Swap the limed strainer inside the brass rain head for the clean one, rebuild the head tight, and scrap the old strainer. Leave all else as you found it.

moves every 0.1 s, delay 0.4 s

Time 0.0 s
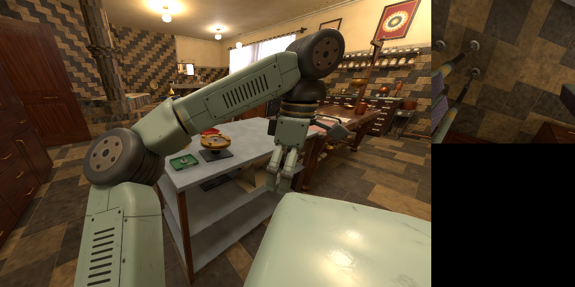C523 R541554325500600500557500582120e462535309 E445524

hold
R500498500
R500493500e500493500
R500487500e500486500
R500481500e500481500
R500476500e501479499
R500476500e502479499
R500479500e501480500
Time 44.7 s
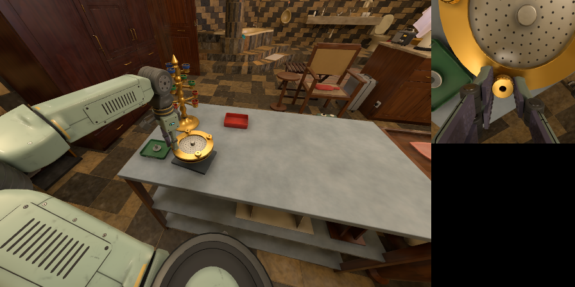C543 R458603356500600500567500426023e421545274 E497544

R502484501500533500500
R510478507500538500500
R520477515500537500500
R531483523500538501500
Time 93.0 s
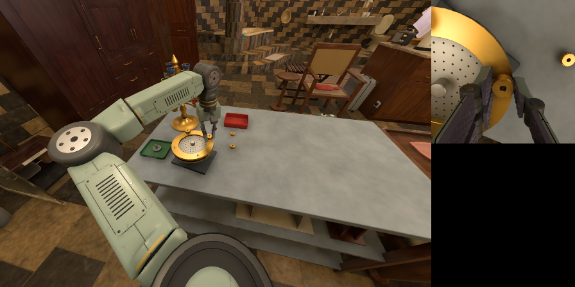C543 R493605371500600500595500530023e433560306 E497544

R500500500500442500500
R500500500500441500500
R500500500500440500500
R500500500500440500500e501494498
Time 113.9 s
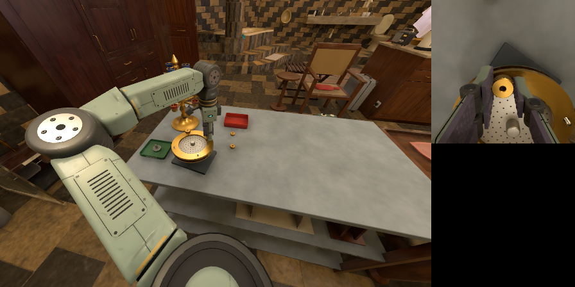C543 R493604371500600500532500405022e434550303 E497544

R500491500500522500500
R501484501500544500500
R506482507500552500500
R512486514500551500500e512511520
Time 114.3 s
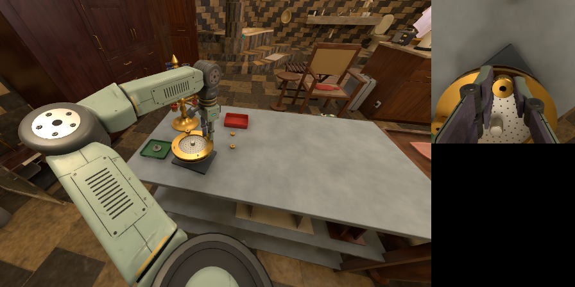C543 R493603371500600500550500414022e435547302 E497544

R519494523500552500500e519515528
R524504529500551500500
R525513530501552500500
R523521528501552500500
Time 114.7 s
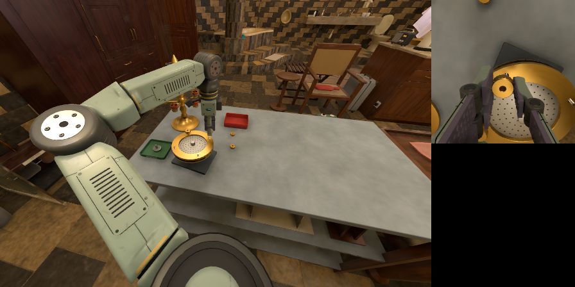C543 R495597373500600500491500400022e436549304 E497544

R519529524501552500500
R515535519501552500500
R510539513501552500500
R507541509501552500500
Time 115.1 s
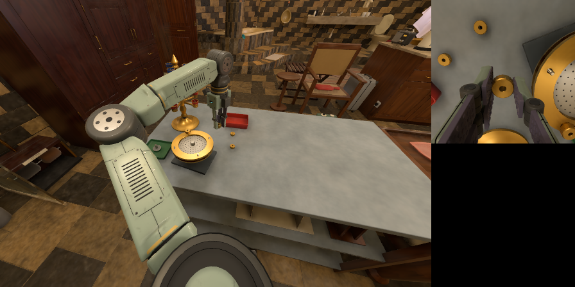C543 R505600385500600499424500436022e446556317 E497544

R504538505500551499500
R502533502500548499500
R501524500501530500500
R500515500501510500500
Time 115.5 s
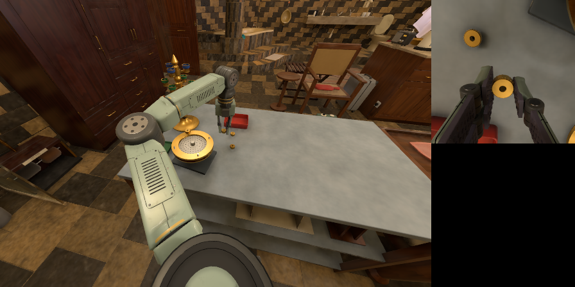C543 R511615393500600500400500509022e452566325 E497544

R500507500
R500502500500500500521
hold
R500500500
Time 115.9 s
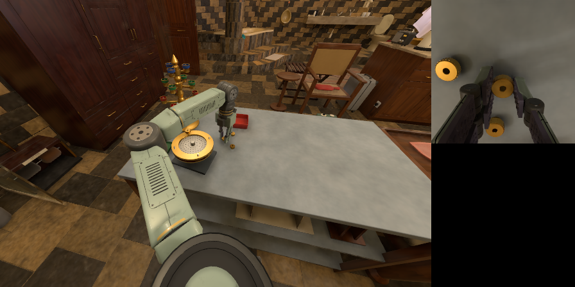C543 R512628394500600500420500560022e452574326 E497544

hold
hold
hold
hold
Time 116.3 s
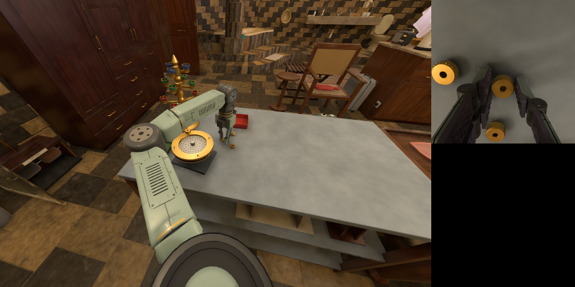C543 R512629394500600500420500560031e452575326 E497544

hold
R500488500500518500500
R499475500500537500500
R496461499500546500500
R492454498499549500500
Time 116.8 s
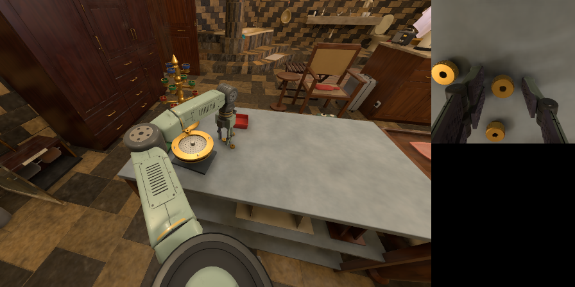C543 R512629394500600500420500560044e452575326 E497544

R484452496499554500500e496471491
R476456493500556500500
R466462490500558500500
R460470489500557500500e479489481
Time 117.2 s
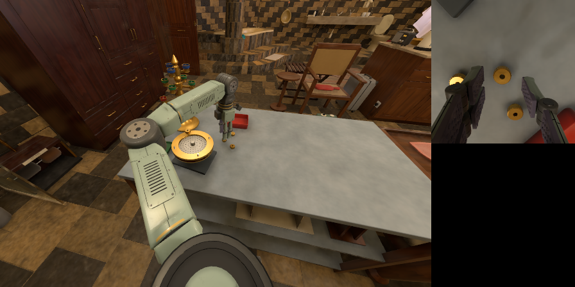C543 R510617393500600500463500593044e452570326 E497544

R456478488500557500500e477485477
R452483486500558501500e476487475
R450489485499556501500e476489472
R452496486499552500500e477497474
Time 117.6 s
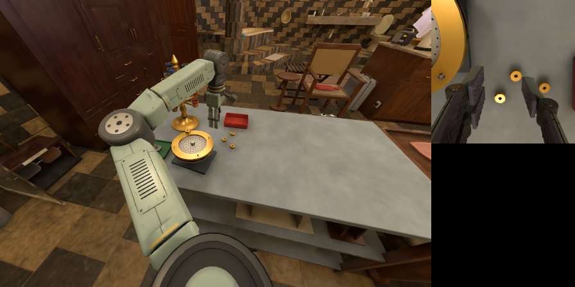C543 R498598390500600500545500589044e448561320 E497544

R464504490499547500500
R475510493500542500500
R488508497500526501500
R496503499
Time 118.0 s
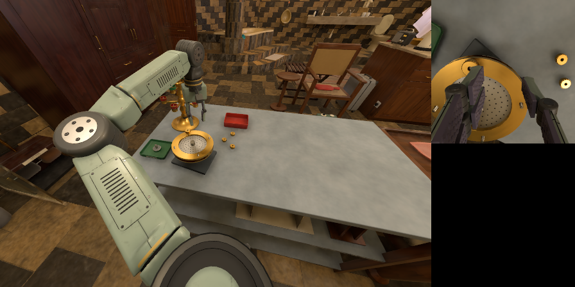C543 R477592384500600500597500526044e437555309 E497544

hold
R500500501500500500500
hold
hold
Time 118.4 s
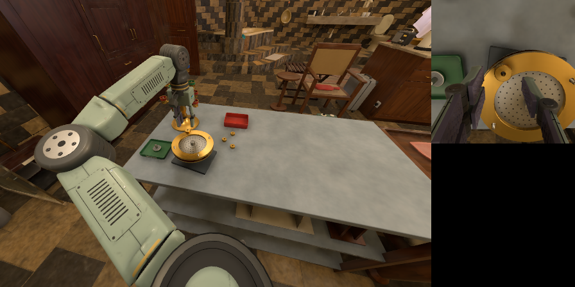C543 R468594381500600500597500477044e431559303 E497544

R501512500500501500500
R501523500500503500500
R500525500500504500500
R500519499500504500500
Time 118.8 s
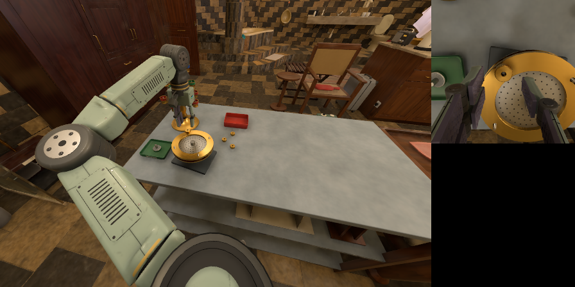C543 R468594381500600500597500476044e431559303 E497544

R500509500
R500503500
hold
R500500500500500500460
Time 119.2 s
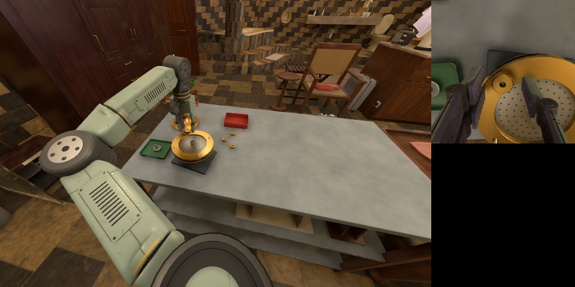C543 R468603381500600500596500472044e429563303 E497544

R500500500500500500460
R500500500500500500460
R500500500500500500462
hold
hold
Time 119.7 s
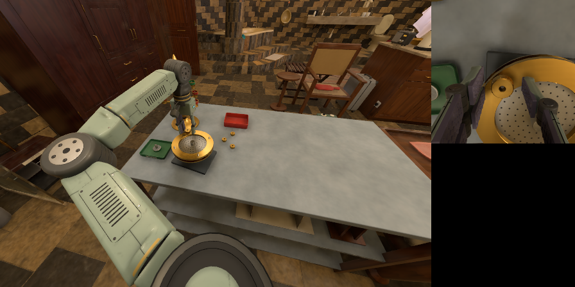C543 R468605381500600500596500471043e429564303 E497544

hold
hold
hold
hold
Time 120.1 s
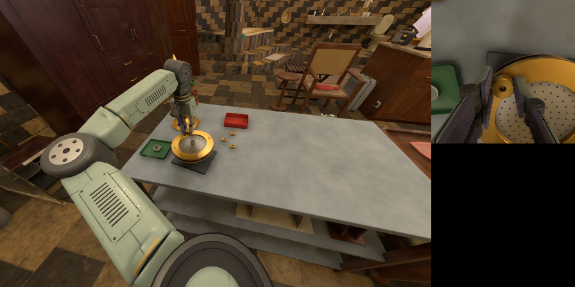C543 R468605381500600500596500471024e429564303 E497544

hold
hold
R500500500500476500500
R500500500500451500500
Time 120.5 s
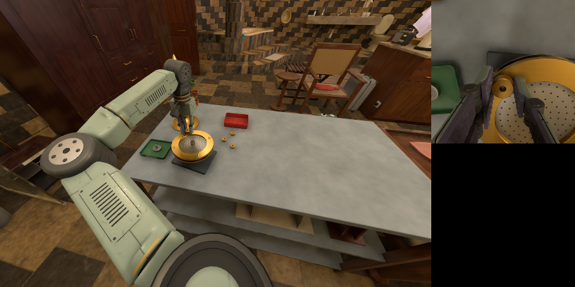C543 R468605381500600500596500471023e429564303 E497544

R500500500500442500500
R500500500500441500500
R500500500500441500500
R500500500500440500500
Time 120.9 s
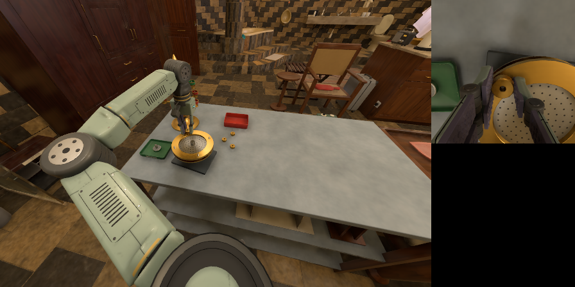C543 R468605381500600500599500485023e429564303 E497544

R500500499500441500500
R500500499500441500500
R500500499500441500500
R500500499500440500500
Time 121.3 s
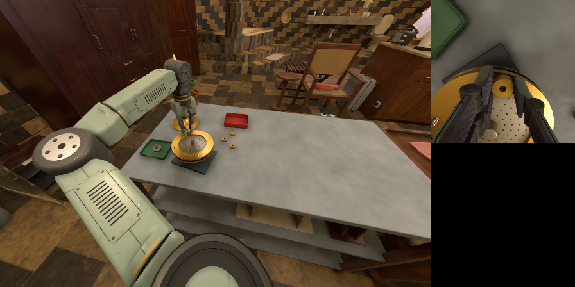C543 R468605381500600500574500567023e429560302 E497544

R500500499500440500500
R500500499500440500500
R500500499500441500500
R501500499500441500500e501495499
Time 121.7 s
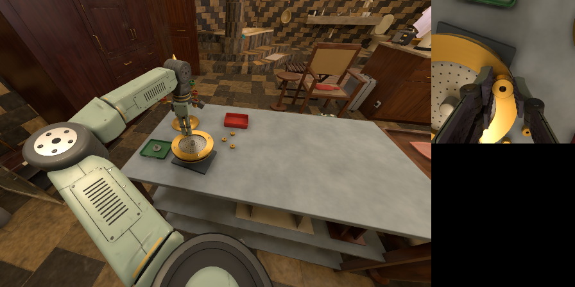C543 R468605381500600500494500600023e430556301 E497544

R501500499500440500500e500498500
R501500499500440500500e500498499
R501500499500442500500e499503500
R501500500500442500500
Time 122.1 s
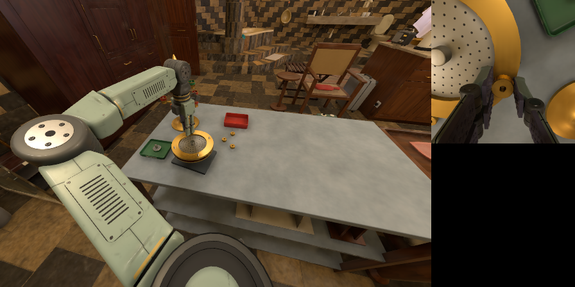C543 R468605381500600500418500557023e431551299 E497544

R501500500500440500500e500501501
R501500500500441500500e500501501
R501500500500440500500e501498500
R501500500500441500500e500502501
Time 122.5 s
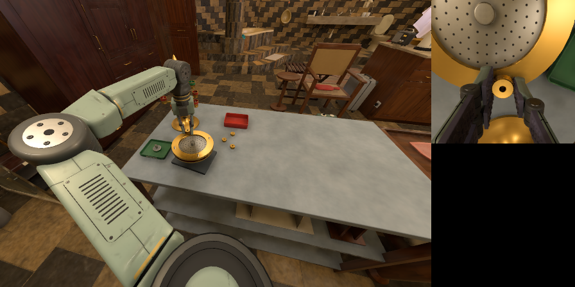C543 R468605381500600500404500472023e431551299 E497544

R501500500500441500500
R500500500500442500500e503492499
R500500500500441500500
R500501500500444500500
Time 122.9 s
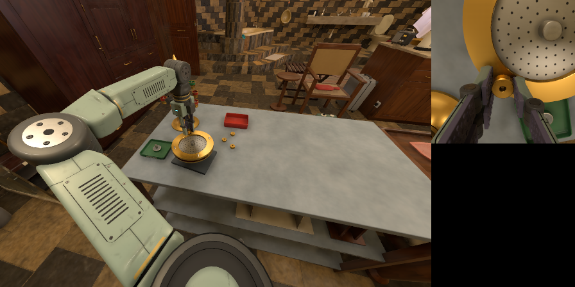C543 R468605381500600500463500407023e431550299 E497544

R500501500500465500500
R500501500500488500500
hold
hold
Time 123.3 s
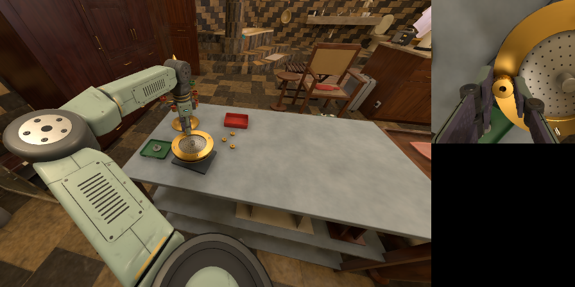C543 R468605381500600500549500413023e432547299 E497544

R500501500500500500510
hold
hold
hold
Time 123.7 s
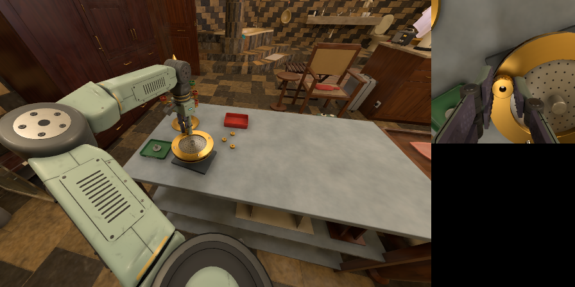C543 R468605381500600500573500432023e433545298 E497544

R500499500500505500500
R500499500500525500500
R500499500500547500500
R500500500500557500500
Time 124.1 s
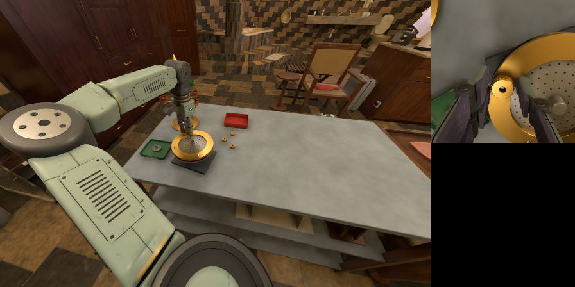C543 R468605381500600500573500432033e433545298 E497544

R500500500500559500500
R500500500500560500500
R500500500500559500500
R500500500500558500500
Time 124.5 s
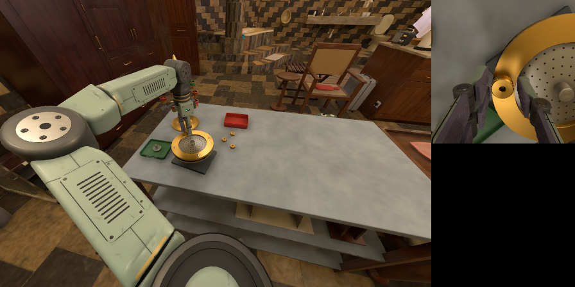C543 R468604381500600500544500410033e432547298 E497544

R500500500500560500500
R500500500500558501500e498513504
R501500500500560500500
R500501500500560500500
